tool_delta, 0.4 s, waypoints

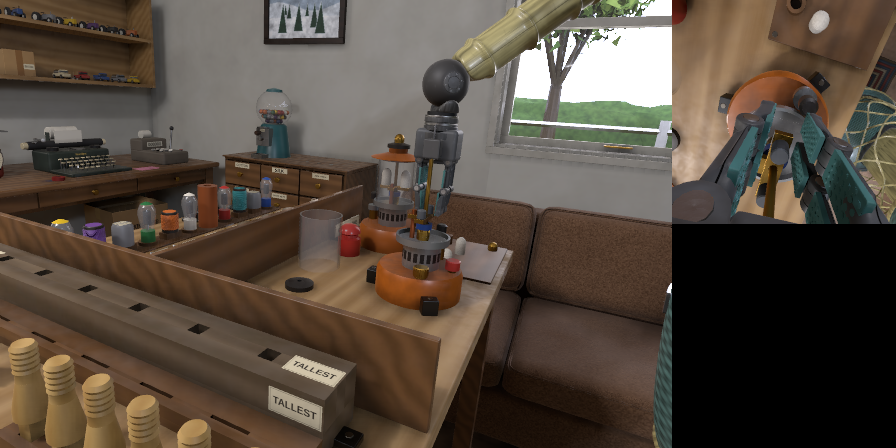R 202 188 868, -1 100 -1, 88 0 -47, 27. Camera 358, 1 27 96, 100 -5 0

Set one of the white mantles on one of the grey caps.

R528503459500500499500
